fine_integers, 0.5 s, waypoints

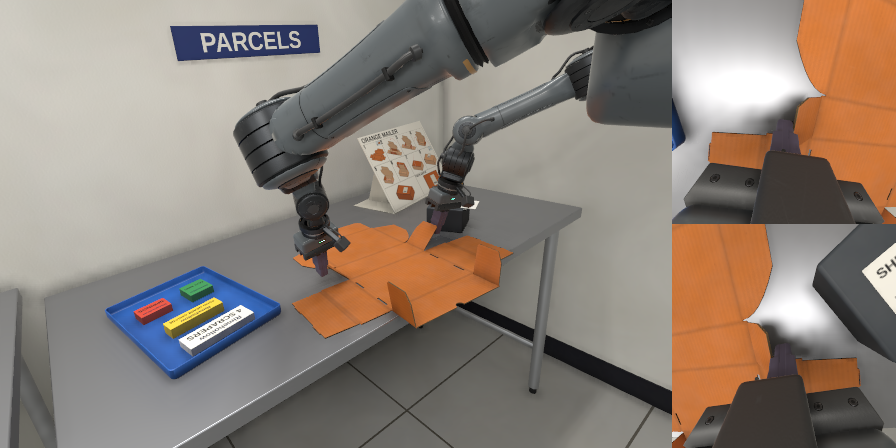R 606 -168 46, 24 15 -96, 0 -99 -15, 0. L 606 212 47, 24 -15 -96, -1 -99 16, 0. Base. Camera -153 585 490, 81 -46 -36, -52 -85 -9
60554,-16830,4631,-29682,333,-3658,0,60557,21153,4655,29631,207,3687,0,0,0,0

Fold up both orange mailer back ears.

60631,-9748,6438,-27785,665,-3404,0,60539,14065,6415,27730,567,3401,30,-35,-79,6
